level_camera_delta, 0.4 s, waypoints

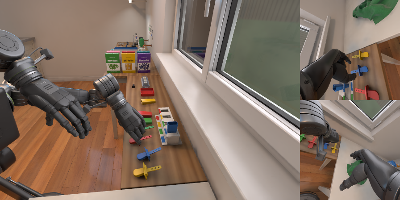R -221 277 344, 0 100 0, 98 0 -21, 96, tips 15 -12 123, 21 106 124, 4 106 125, -13 107 122, -28 104 102. L -47 419 452, 28 94 19, -56 0 83, 22, tips 15 -21 125, 15 -73 125, 6 -43 75, -10 -40 66, -21 -39 60. Camera 539, 1 49 87, 100 -2 0

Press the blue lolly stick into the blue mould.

R500500500 L517566504518534463501t500500500i500501500m500500500r500501500l500500500
